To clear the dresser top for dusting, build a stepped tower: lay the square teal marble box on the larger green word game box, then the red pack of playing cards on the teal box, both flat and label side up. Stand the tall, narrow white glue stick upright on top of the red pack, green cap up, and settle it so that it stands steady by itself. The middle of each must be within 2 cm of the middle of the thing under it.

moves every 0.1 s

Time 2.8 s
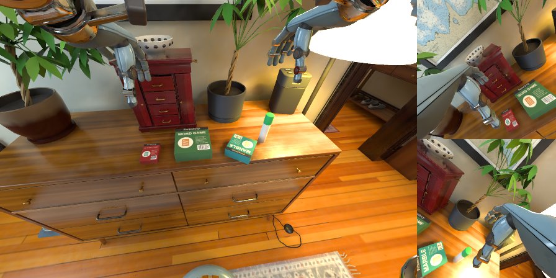C544 R552532353500600500487500599108t516523626i525655627m507655627r489656622l472656603e609535287 L460536332500600500513500401108t516477626i525345627m506345627r489344622l472344603e395513273

R500501499 L500501500
R499506499500499500500
R497513499500497500500
R494524498501492500500 L500501499
R490534496501487501500
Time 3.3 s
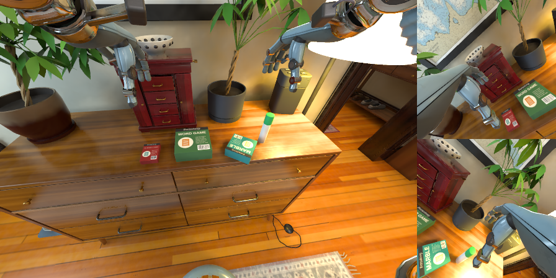C544 R551538352500600501481499598108t516523626i525655627m507655627r489656622l472656603e611539285 L460536332500600500513500401108t516477626i525345627m506345627r489344622l472344603e395513273

R490539496501485501500
R490537497501484501500
R490535497501483501500
R491533497501483501500
R492532497501483502500
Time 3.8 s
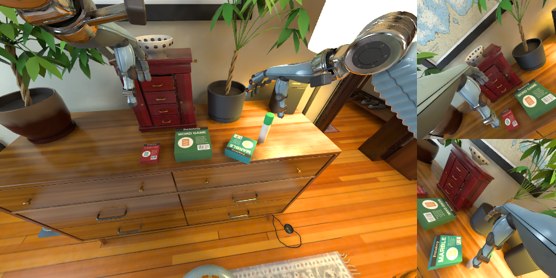C544 R544559351498600503448496586108t516523626i525655627m507655627r489656622l472656603e614554278 L460536332500600500513500401108t516477626i525345627m506345627r489344622l472344603e395513273

R492532497501483502500
R491532497502483501500
R491532497502483501500
R491533497501483501500
R490535497501483501500
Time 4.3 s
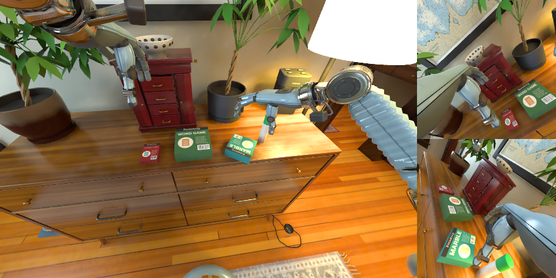C544 R539577349494600504423493564108t516523626i525655627m507655627r489656622l472656603e613568273 L460536332500600500513500401108t516477626i525345627m506345627r489344622l472344603e395513273

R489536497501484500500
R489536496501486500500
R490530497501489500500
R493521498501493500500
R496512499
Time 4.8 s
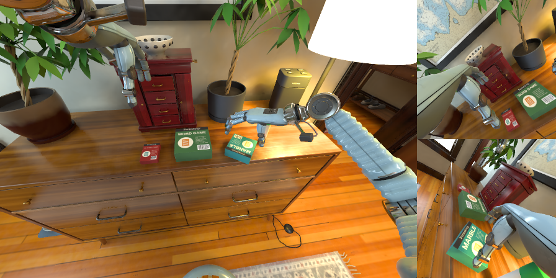C544 R534591348493600504412492547108t516523626i525655627m507655627r489656622l472656603e608578273 L460536332500600500513500401108t516477626i525345627m506345627r489344622l472344603e395513273

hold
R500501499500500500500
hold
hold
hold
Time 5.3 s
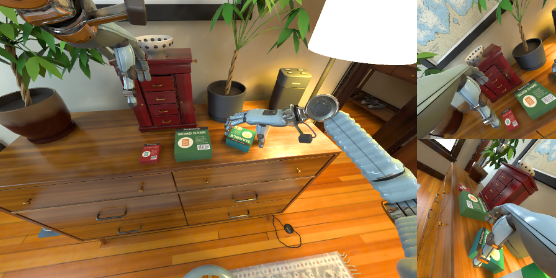C544 R534592348492600504412491546108t516523626i525655627m507655627r489656622l472656603e608578272 L460536332500600500513500401108t516477626i525345627m506345627r489344622l472344603e395513273

R500501503500507500500
R500502507500515500500
R500502507500518500500e501503495
R499501506500518500500
R499501506500519500500
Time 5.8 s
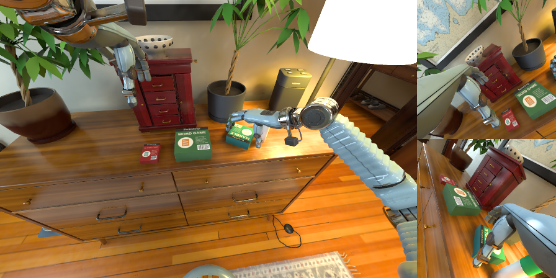C544 R534592351494600506429492570108t516523626i525655627m507655627r489656622l472656603e608579270 L460536332500600500513500401108t516477626i525345627m506345627r489344622l472344603e395513273

R500502505500519500500
R500502504500519500500
R499501505501519500500
R499501505501519500500
R499501505500518500500
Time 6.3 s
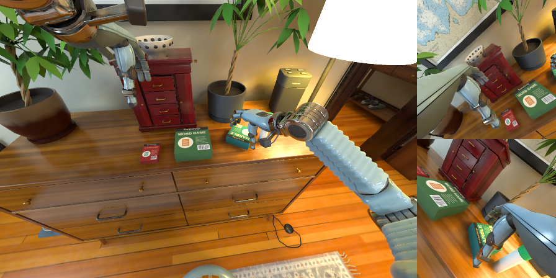C544 R534593354496600508459491591108t516523626i525655627m507655627r489656622l472656603e604584272 L460536332500600500513500401108t516477626i525345627m506345627r489344622l472344603e395513273

R499501505500518500500
R500501505500519500500
R500501504500519500500
R499502504500519499500
R499502505500518499500
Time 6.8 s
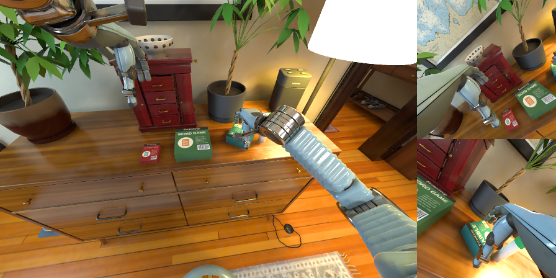C544 R534593357499600509494491599108t516523626i525655627m507655627r489656622l472656603e594589279 L460536332500600500513500401108t516477626i525345627m506345627r489344622l472344603e395513273

R499502505500518499500
R499502505500519499500
R499502506500519500500
R499502506500518500500
R500502507499518499500
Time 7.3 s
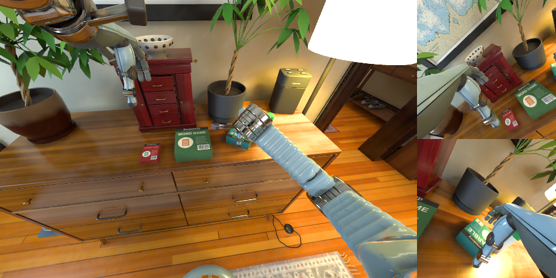C544 R534594360502600509530491595108t516523626i525655627m507655627r489656622l472656603e581591288 L460536332500600500513500401108t516477626i525345627m506345627r489344622l472344603e395513273

R500502508499517499500
R499503507500515500500e468506510
R499508504500509500500e476511500
R500515501
R501520499
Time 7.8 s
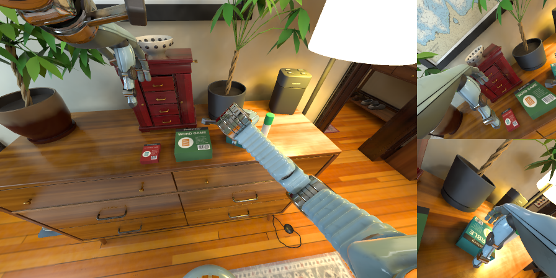C544 R534598363504600507547492588108t516523626i525655627m507655627r489656622l472656603e569594291 L460536332500600500513500401108t516477626i525345627m506345627r489344622l472344603e395513273

R501523499
R500519500
R500517499499500500500
R500516500
R501514501m500497503
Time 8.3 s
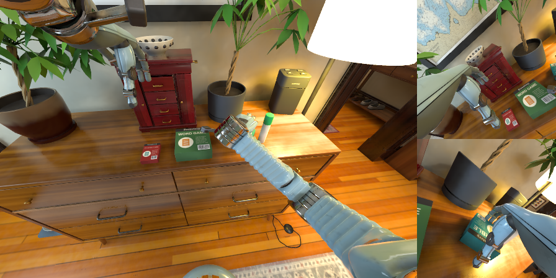C544 R534602363506599512547487587108t516523626i525657626m506658625r489656622l472656603e570598288 L460536332500600500513500401108t516477626i525345627m506345627r489344622l472344603e395513273

Ri500497502
Ri500496502
R501512500m501496504
R501506500
R501499501i500496502
R502488504i500496502m500496503
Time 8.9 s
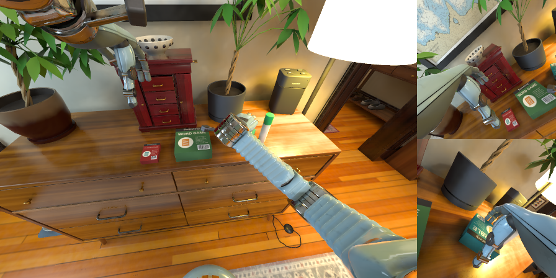C544 R534601363506599511547488587108t516523626i525655627m507656628r489656622l472656603e570597288 L460536332500600500513500401108t516477626i525345627m506345627r489344622l472344603e395513273

R502479506
R503482508i500501500m500500499
R503493509i500502499m500502498
R502505506i500502499
R501514502
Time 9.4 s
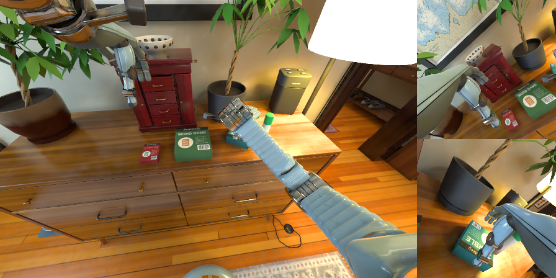C544 R535595367504600507547491588108t516523626i525655628m507655628r489656622l472656603e568593292 L460536332500600500513500401108t516477626i525345627m506345627r489344622l472344603e395513273

R500520500
R500522499e505506493
R500519499
R500513500
R500507500
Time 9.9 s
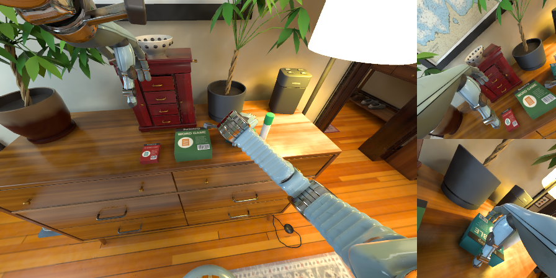C544 R535604367504600507547491588108t516523626i525655628m507655628r489656622l472656603e570596288 L460536332500600500513500401108t516477626i525345627m506345627r489344622l472344603e395513273

hold
hold
Rt500505500i500495500m500495500r500495500l500497502 L498510501500504500500t500495500i500506500m500506500r500506500l500503503
L495520503500508500500t500491502i500512500m500512500r500512500l500509503
Rt500505500i500496500m500495500r500495500l500497502 L492527504500513500500t500490501i500512500m500512500r500512500l500509502
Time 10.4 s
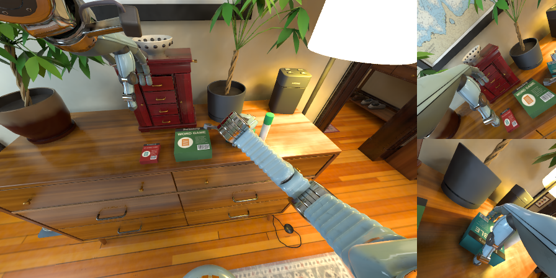C544 R535605367504600508547491588107t516527626i525650628m507651628r489652622l472653605e570597288 L459540333500600500507500400104t516472627i525352627m506352627r489351622l472349607e392516270

Rt500504502i500496500m500495500r500495500l500493501 L492529504500517500500t500490500i500505500m500505500r500505500
Rt500504502i500496500m500495500r500495500 L492529504500518500500t500495499i500505500m500505500r500505500l500504499
Rt500504500i500501500m500501500r500495500l500495500 L492527504501519499500i500503500
Rt500506499m500502500r500495500l500496499 L493525504501519499500
Rt500504501i500498500m500499500r500499500l500499500 L493524504500518500500t500497499
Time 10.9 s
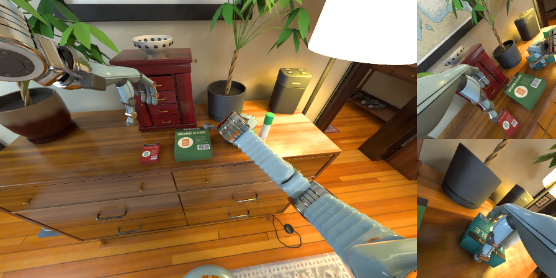C544 R535605367504600507547492588100t517533627i525649628m507649627r489646622l472644606e570597288 L455555335500600500472500404088t516465627i525360627m506361627r489360622l473357606e382526257

Rt500505502i500494501m500496500r500498501 L494523504500518500500
R500499500t500508501i500492501m500495500 L494523503500519500500i500502500
R500492500500499500500r500497501 L494522503500518500500t500497500i500504500m500502500
R498482499500498500500r500497501 L494522504500518499500t500498500i500501500m500501500
R488471496500494500500r501497501 L494522503501519499500i500498500m500499500
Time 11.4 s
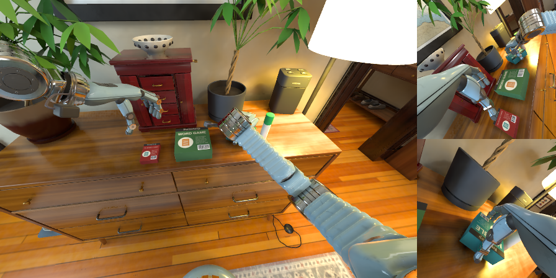C544 R535601366504600507546492589102t517531628i525650627m507650627r488649622l472644606e570595290 L452567337500600499440500420082t516461627i525363627m506362627r489360622l473357606e380532252

R475465493500489500500 L494522503501519500500m500499500e501511505
R462471489500486500500 L494522503500518501500i500499500
R454481487500484500500 L494522503500518501500
R450488486500482500500t499505501m500496501r500498500e483493511 L494523503500519500500
R450491486500481500500 L494523503501519500500
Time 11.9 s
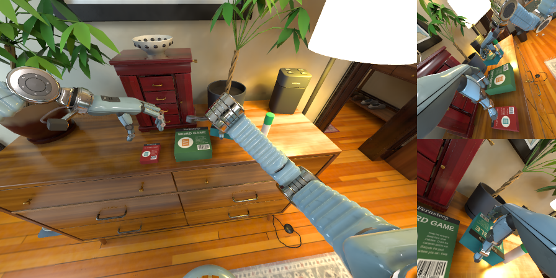C544 R514587361502600508520491598101t516531628i525649627m507648627r489648622l472644606e562591296 L448579339501600500416500446084t516461627i525361627m506361627r489360622l473357606e381541256

R450492485500481500500t500509501r500498500 L493525503501519501500
R450492485500482500500 L493527504500518501500
R454498487500486500500 L492529505500518501500
R460504489500489501500 L491530506500517501500
R473509492500493501500 L493525505500513500500
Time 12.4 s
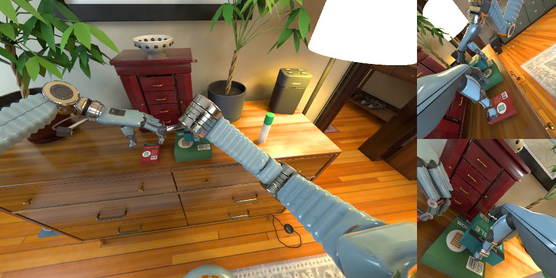C544 R488586353500600509490491599095t516535629i525647627m507647627r489648622l472644606e551590299 L444594342500600500402500479084t516461627i525361627m506361627r489360622l473357606e388553267

R486510495500496501500i499492502r500497501 L495518503500508500500
R495507498 L498509501500504501500
L500503500
Ri500492502m500495500r500498500
hold
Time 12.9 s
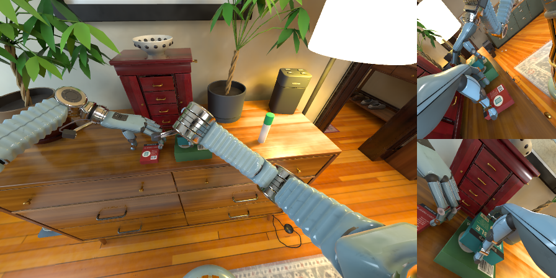C544 R484588352499600509487491599102t516530628i524649627m507649627r488649622l472644606e550592298 L443598343500600500401500487084t516461627i525361627m506361627r489360622l473357606e391556270

hold
hold
R501501499i500492502m500495501r500497501
hold
hold
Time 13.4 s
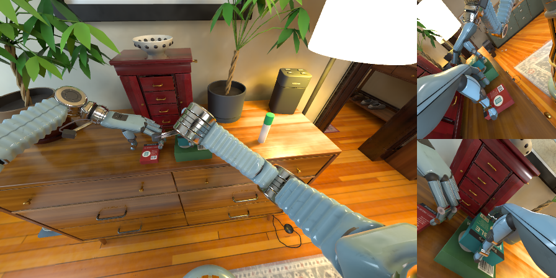C544 R484589352499600508487491599101t516531628i525648627m507648628r488648622l472644606e550592297 L442598343500600500401500487084t516461627i525361627m506361627r489360622l473357606e391556270

hold
R500505499500499498500i499491502m500495500r500498500 L500506499
R499509499501498496500e504497502 L500512499
R499509499 L500517500
R500506500 L501518500
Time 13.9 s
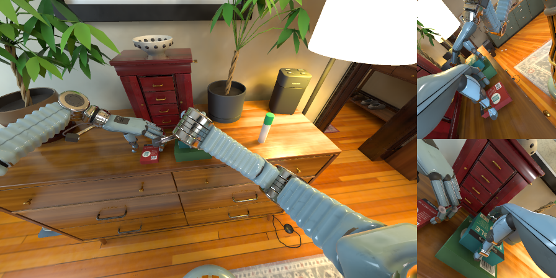C544 R484592352502600509485491598095t516535629i524647628m507648627r488648622l472644606e551592297 L442603343500600500401500487084t516461627i525361627m506361627r489360622l473357606e391558270

Ri500492502m500495501r500497501 L501515499
R500502499 L500510499
hold
L500502500
Rt501510502i500491502m500495500r500498501
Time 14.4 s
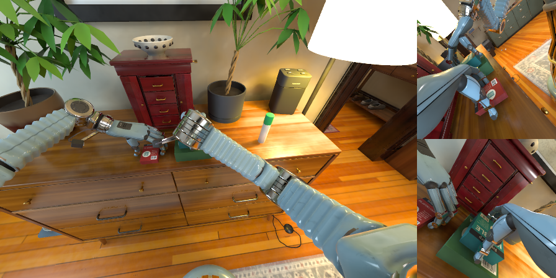C544 R484592352502600509485491598101t516532628i525649627m506649627r488649622l472644606e551592297 L442607343500600500401500487084t516461627i525361627m506361627r489360622l473357606e392560270

hold
Rt500506502i500493502m500496501 Lt500495500i500505500m500505500r500505500l500505500
Rt500500501i500497501m500498501r500499500
Rt500498499i500501500m500501500r500501500l500501500 Lt500495500i500505500m500505500r500505500l500505500
Rt500495497i500504500m500503500r500503500l500501501 Lt500495500i500505500m500505500r500505500l500505500
R500501500t500493498i500505500m500505500r500504500l500506500 Lt500495500i500505500m500505500r500505500l500505500
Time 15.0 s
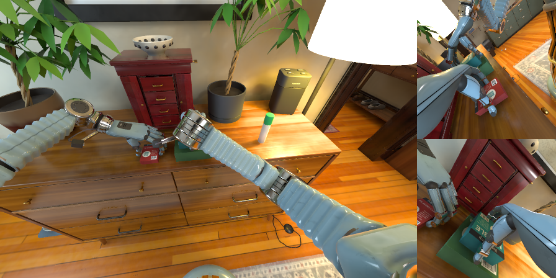C544 R484592352502600509485491598107t516528627i525652627m507651627r488651622l472646607e551592297 L442607343500600500401500487069t516453628i525367627m506367627r489367622l473365606e392560270

Rt500492498i500504500m500505500r500506500l500510497 Lt500495500i500505500m500505500r500505500l500505500
R500499500 Lt500498500i500501500m500501500r500501500l500504500
R501490500t500497499m500501500r500502500 Lt500494500i500504500m500502500r500501500
R501481500t500498499 Lt500490501i500507501m500503500r500502500
R500478499l500501499 Lt500489501i500508501m500504500
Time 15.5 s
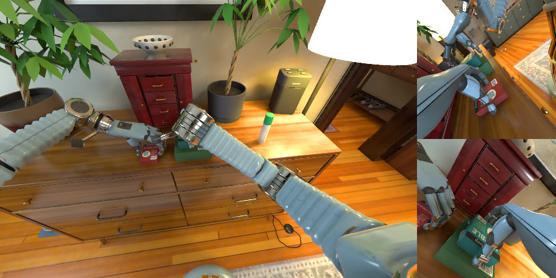C544 R484588352502600509485491598108t516523627i525656627m507656627r488657622l472655604e550590299 L442607343500600500401500487065t517450628i525369627m506369627r489369622l473371606e392560270

R500478499 Lt500489500i499509500m500506500l500501500
R500486500
Ri500499501
hold
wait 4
L501502500
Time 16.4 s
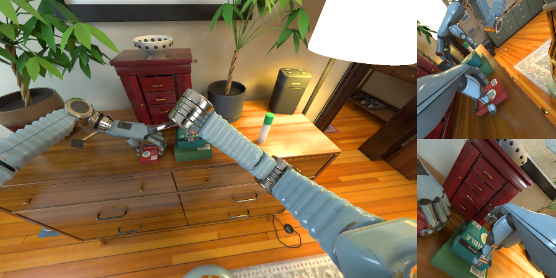C544 R484582352502600509485491598108t517524627i525655628m507656627r488656622l472654604e548587301 L443607343500600500401500487064t517450628i524370627m506369627r489369622l473371606e392560270

hold
hold
R510499501t500504500i500494500m500494500r500493500l500496502 L500493500
R521496503501500500500t499508502i500488500m500487500r500487500l500488502 L501483500
R535492504503500501500t499510501i500489499m500488500r500487500l500488500 L506468501e496481502
R546489505504500501500t500509500i500489499m500488500r500487500l499492497 L512458502e498476506
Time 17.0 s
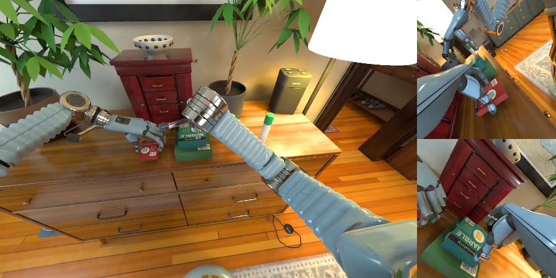C544 R492579353501599511485489598096t516532628i525644628m507644627r488644622l473642608e555588300 L444599343500600500401500487064t517450628i524370627m506369627r489369622l473372606e391556270

R551488505504500501500t500511500i500489500m500488500r500487500l499492498 L523458505
R553488506505501501500t500508500i500488500m500488500r500487500l500489500e544499489 L534464508500501500500
R554488506506501502500i500488500m500488500r500487500l500488500 L542472510
R554488506506501502500t500505499i500490500m500490500r500494500l500496500 L546478511501501500500
R554488506506501501500t500507500i500495500m500495500r500496500l500497500 L548481512
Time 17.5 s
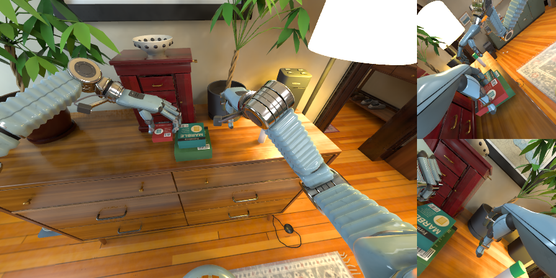C544 R518573357499598520486480597068t516542628i525627627m506627627r488625622l472628606e579589292 L460582347500600500401500488064t517450628i524370627m506369627r489369622l473372606e397549280

R553488506506501501500t500511500i500497500m500497500 L547484512e524489525
R553488506506500502500t500511500 L543494511500501500500e523493520
R553489506506500502500t500499500i500498500m500498500 L536505509e521499517
R549493505505501501500t500501500i500496500m500498500 L523512506
R542497505504501500500t500501500i500499500m500499500 L511513503
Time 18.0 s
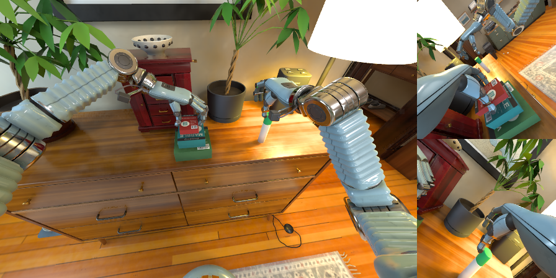C544 R548565361496595531487469594054t516551628i525622627m506622627r488623622l472626606e597589276 L482578353499600500401499489064t517450628i524370627m506369627r489369622l473372606e409547291

R530502503502501500500t500507500i500497500m500499500 L503508500
R518506502501501500500t500511500i500495500m500497500
R508506501t500500499i500501500m500501500 L499501500
Rt500498499i500504500
Ri500505500
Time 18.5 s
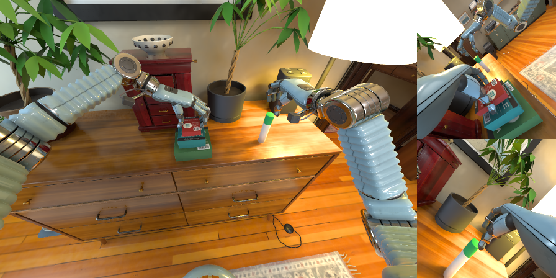C544 R560566362496594534488466593047t516557628i525620627m506621627r488623622l472626606e600590269 L484581354499600500401499489064t517450628i524370627m506369627r489369622l473372606e409549291

Rt500499500 L500501499
hold
hold
R500511500 L499505499
R500521500 L498509499
